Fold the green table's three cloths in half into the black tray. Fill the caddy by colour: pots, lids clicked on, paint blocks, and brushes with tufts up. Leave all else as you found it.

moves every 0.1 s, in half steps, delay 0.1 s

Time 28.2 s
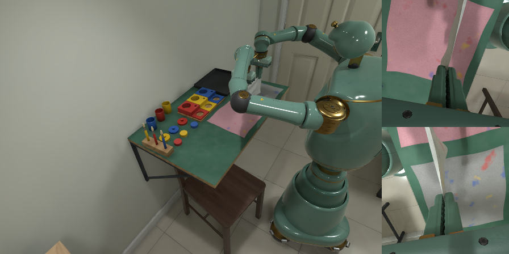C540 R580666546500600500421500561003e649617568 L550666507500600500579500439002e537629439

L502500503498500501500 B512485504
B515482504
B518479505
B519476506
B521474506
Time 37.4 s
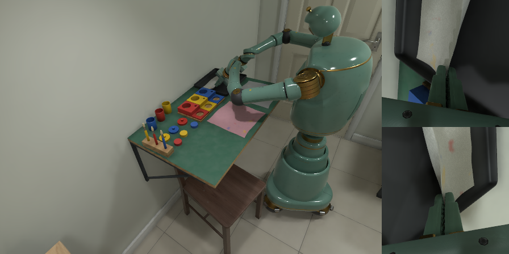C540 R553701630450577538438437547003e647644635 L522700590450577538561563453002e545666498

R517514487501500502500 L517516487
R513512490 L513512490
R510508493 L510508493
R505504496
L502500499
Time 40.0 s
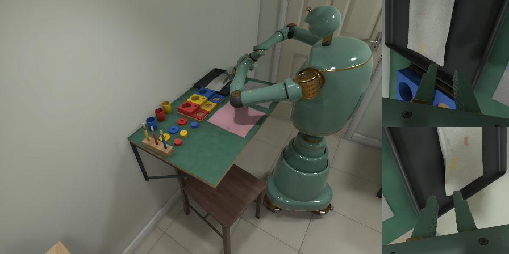C540 R568691618453581535435442549023e653635638 L537691579454581535565558451024e542662492

R516472488497500492500 L519472488495500494500
R514474489495500494500 L514474489496500495500
R512480493496500495500 L511480492496500495500
R508484494498500497505 L506484495
L503492498
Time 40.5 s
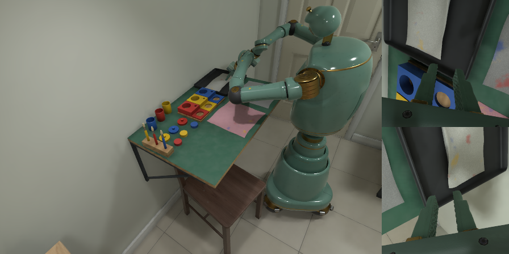C540 R571686616457584533433446551024e654631638 L540686576458584533567554449024e541658493

R502498499500500500497
R502500499500500500500
hold
hold
hold
R514500489496500495503 L516500488495500496504
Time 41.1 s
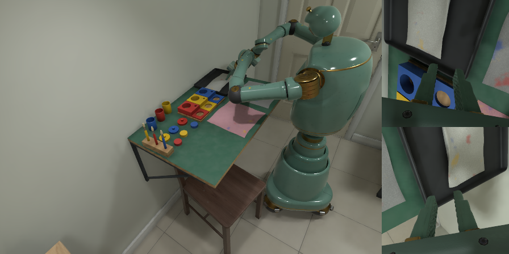C540 R571685616458585532433447551026e654630638 L541685576458585533567553449024e541657493

R531502474492500489509 L532502473490500490510
R547502459488500484500 L548502458487500483500
R560504450484500479506 L558504448484500479506
R563506447485500477500 L562506446482500476500
R560508450483500475505 L558508448482498476505
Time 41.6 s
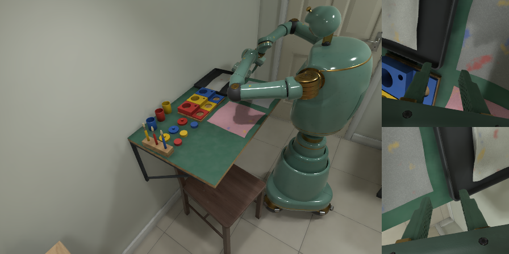C540 R582686606469592523427462556041e655629638 L552686567469592524573539443040e540652491

R556508452482500476500 L555510450482498476500
R554512456483500478500 L553514454482500476500
R551526458484502479500 L550524457483500478500e498506491
R547538462485502481504 L545538460485500481504
R542546466487500483500 L540548467487502483500
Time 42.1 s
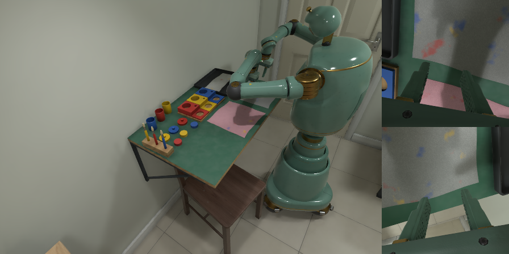C540 R597692593490599507422488561050e655632639 L567692553490599508579512439049e539649487

R535548471489500486500 L534550472488502484500
R526542478492500489500 L527542479490500487500
R516532485494500492500 L519530485494500492500
R510518493496500495500 L510516493496500495500
hold
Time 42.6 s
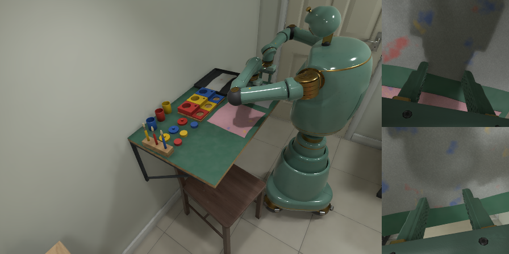C540 R603702588500600500421500561050e654639639 L573702548500600500579500438049e539655486

hold
hold
R500504500 L500504500
R500510500 L500510500
R500516500 L500516500
R500520500 L500520500
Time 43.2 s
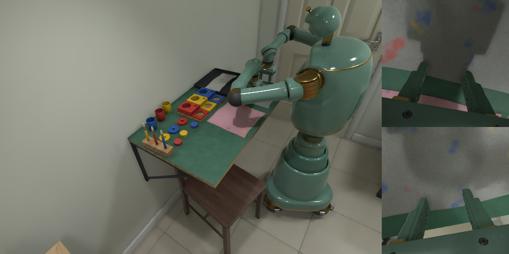C540 R604704588500600500421500561050e654640639 L573704549500600500579500439049e540657485

R500520500 L500520500
R500518500 L500518500
R500514500 L502514499
R502508499 L500510500
R502504499
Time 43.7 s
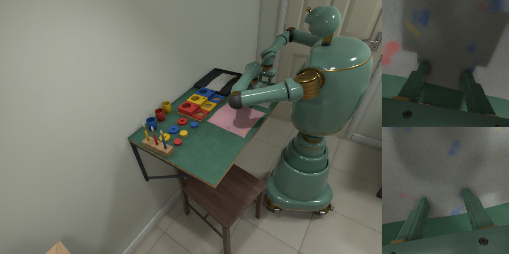C540 R603708588500600500421500561049e654643639 L573708549500600500579500438049e540660485

hold
hold
R500504500500500500494 L500506500500500500493
hold
hold
hold
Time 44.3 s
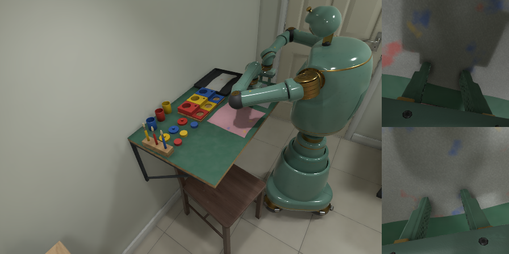C540 R604708588500600500421500561044e654643639 L573708549500600500579500438044e540660485

R498504501500500500493 L500506500500500500493
hold
hold
hold
R498504501501500502494 L500506500500500500494
hold
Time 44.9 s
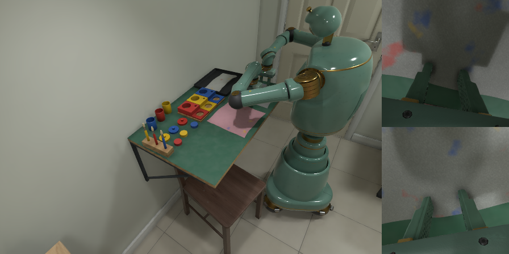C540 R604708588501600500421501561033e654643639 L573708549500600500579500438033e540660485

hold
hold
R498504501500500500494 L498506501500500500493
hold
hold
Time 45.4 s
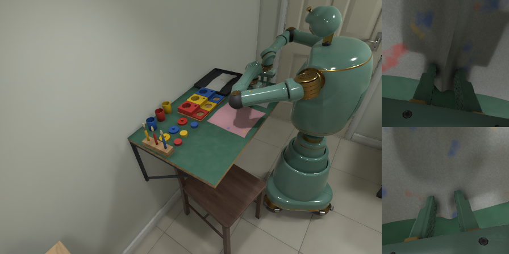C540 R604708588501600500421501561027e654643639 L573708549500600500579500438027e540660485

hold
R498504501501500502493 L499506498502500499494
hold
L499506498500500500500
hold
R498504501500500500494 L498506501500500500493
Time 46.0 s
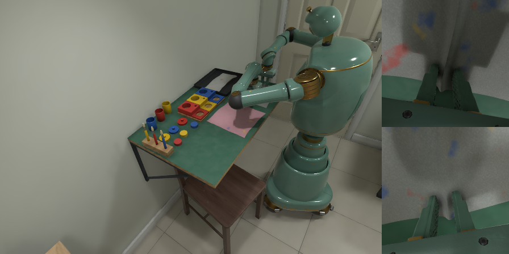C540 R604708588500600500421500561021e654643639 L573708549500600500579500438021e540660485

hold
hold
hold
R498504501500500500494 L499506498500500500494
hold
hold
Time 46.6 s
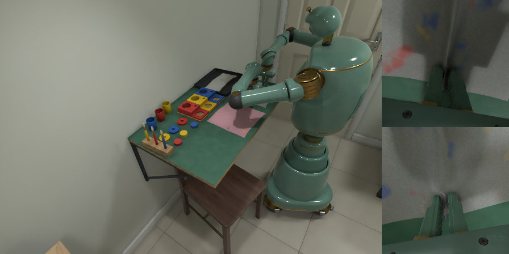C540 R604708588501600500421501562010e654643639 L573708549500600500579500438010e540660485

hold
R500504500501500502497 L499506498500500500497
hold
R500504500500500500500
hold
hold
